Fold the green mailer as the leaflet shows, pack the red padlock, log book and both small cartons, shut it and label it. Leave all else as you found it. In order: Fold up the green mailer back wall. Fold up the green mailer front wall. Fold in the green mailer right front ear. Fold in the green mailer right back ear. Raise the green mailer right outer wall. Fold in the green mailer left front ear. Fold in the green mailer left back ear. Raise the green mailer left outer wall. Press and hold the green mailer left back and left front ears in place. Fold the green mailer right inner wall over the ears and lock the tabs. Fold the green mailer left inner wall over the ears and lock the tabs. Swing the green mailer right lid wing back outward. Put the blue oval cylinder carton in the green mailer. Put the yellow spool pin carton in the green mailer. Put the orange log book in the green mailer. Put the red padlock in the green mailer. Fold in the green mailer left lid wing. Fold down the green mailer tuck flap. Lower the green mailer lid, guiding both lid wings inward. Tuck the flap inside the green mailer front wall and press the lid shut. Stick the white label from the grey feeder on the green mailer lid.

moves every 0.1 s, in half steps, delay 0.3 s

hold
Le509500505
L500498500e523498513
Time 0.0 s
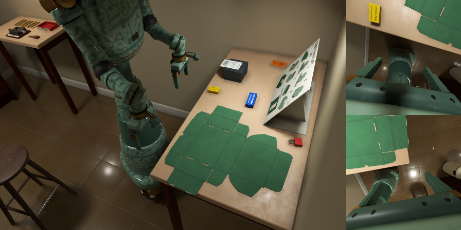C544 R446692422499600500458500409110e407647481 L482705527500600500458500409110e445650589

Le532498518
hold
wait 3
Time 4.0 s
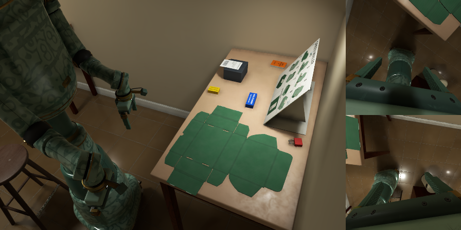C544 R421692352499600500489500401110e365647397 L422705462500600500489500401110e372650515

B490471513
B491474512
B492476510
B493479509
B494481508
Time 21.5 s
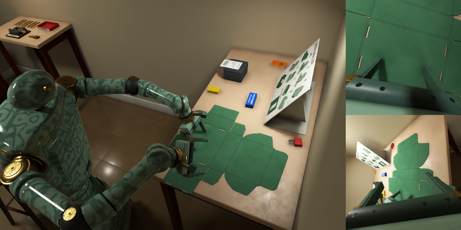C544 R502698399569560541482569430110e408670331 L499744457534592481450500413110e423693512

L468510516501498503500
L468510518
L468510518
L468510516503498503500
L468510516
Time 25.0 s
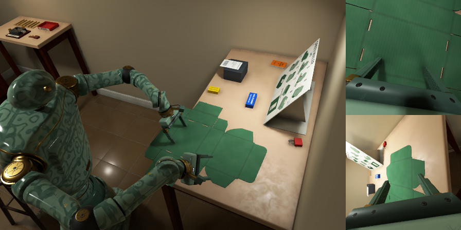C544 R507719400569560541481569430075e411680335 L474744469534592480451500413110e413693537

L470512518504496501500
L472512517
L480512514
L491508507
L497506503502500501500
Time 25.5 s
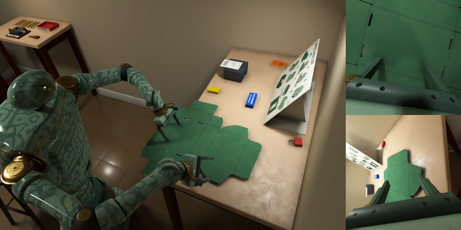C544 R507720400569560540481569430075e411681335 L467745473534592482454500411110e408693544

hold
hold
hold
R513528511505492515485
R526554523513486528500
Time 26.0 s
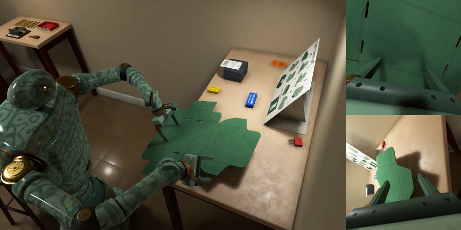C544 R507720400569560540481569430075e411681335 L466745474534592482455500411110e408694544

R526562527512488524500 L500504500502500501500
R519554518507494511500
R512542507
R508530501500500500470
hold
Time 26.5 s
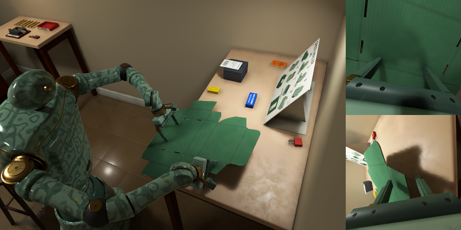C544 R512730404557566549476570433060e415686344 L466746474533593483454500411110e408694544

R500498500500500500480
R499486504
R499478508500500500493
R500472513498498499493
R500470513
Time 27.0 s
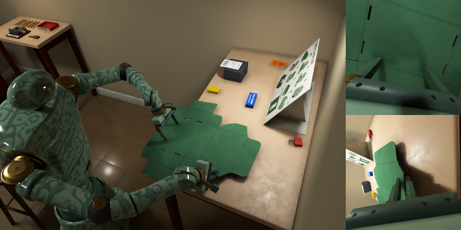C544 R513735404556566550476571433013e416690349 L466745474534593482454500411110e408693544

R499472515
R499474515
R500484511
R500492506
hold
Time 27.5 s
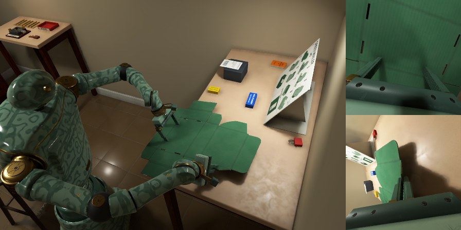C544 R513728407556566549476570433004e417686349 L466745474533593483455500411110e408693544

hold
R499500502500500500497 L502486501
L504470500499500497500
R500496506499496497500 L520468493494500487500
R498488510496492494504 L534476485490500477500
